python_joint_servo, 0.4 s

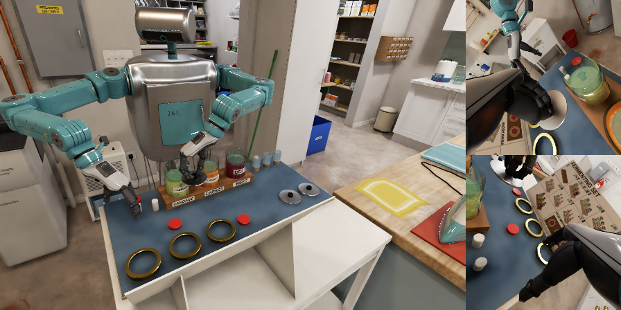R joints 73 70 -69 104 84 -54 -2, 502 -319 1025, 0 0 -100, 83 56 1, 96, tips 15 -12 123, 21 101 126, 4 106 125. L joints 94 5 -88 69 105 -58 -29, 495 -100 1063, 1 0 -100, -3 100 0, 11, tips 15 -35 124, 21 -60 125, 4 -62 125. Torso joints 356. Base. Camera 1086 -331 1480, -74 46 -49, 51 86 4
right.servo_j([1.267, 1.228, -1.207, 1.818, 1.466, -0.943, -0.039])
right.gripper.move(0.096)
right.move_thumb(0.015, -0.012, 0.123)
right.move_index(0.021, 0.101, 0.126)
right.move_middle(0.004, 0.106, 0.125)
left.servo_j([1.644, 0.093, -1.535, 1.200, 1.836, -1.016, -0.515])
left.gripper.move(0.011)
left.move_thumb(0.015, -0.035, 0.124)
left.move_index(0.021, -0.060, 0.125)
left.move_middle(0.004, -0.062, 0.125)
torso.move(0.356)
base.move(0.000, 0.000, 0.000)

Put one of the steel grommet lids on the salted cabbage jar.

right.servo_j([1.266, 1.226, -1.209, 1.815, 1.465, -0.942, -0.040])
right.move_thumb(0.015, -0.013, 0.123)
right.move_index(0.021, 0.105, 0.124)
left.servo_j([1.747, 0.120, -1.535, 1.470, 1.794, -0.992, -0.236])
left.gripper.move(0.000)
left.move_thumb(0.015, -0.046, 0.120)
left.move_index(0.020, -0.053, 0.123)
left.move_middle(0.004, -0.057, 0.123)
